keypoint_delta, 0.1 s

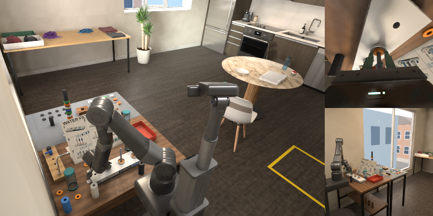R -270 1073 894, 21 84 51, -92 0 38, 32. Base. Camera 1141, 4 56 83, 100 -8 0

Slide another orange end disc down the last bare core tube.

R500500499513499496487499506
